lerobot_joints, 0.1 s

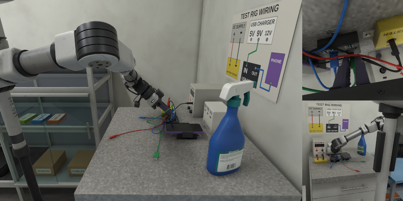R joints 13 106 -113 110 -132 72 -71, 776 287 52, 73 3 -68, -5 100 0, 11. Torso joints 663. Base. Camera 737 -463 373, -6 94 -34, 100 6 0
{"j1.pos": 13.1, "j2.pos": 105.6, "j3.pos": -112.6, "j4.pos": 110.0, "j5.pos": -132.4, "j6.pos": 72.1, "j7.pos": -70.7, "grip.pos": 10, "t1.pos": 663.4, "forward.pos": 0.0, "left.pos": 0.0, "turn_left.pos": 0.0}

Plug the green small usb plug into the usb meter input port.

{"j1.pos": 13.1, "j2.pos": 105.5, "j3.pos": -112.7, "j4.pos": 110.2, "j5.pos": -132.6, "j6.pos": 72.2, "j7.pos": -70.5, "grip.pos": 0, "t1.pos": 663.5, "forward.pos": 0.0, "left.pos": 0.0, "turn_left.pos": 0.0}
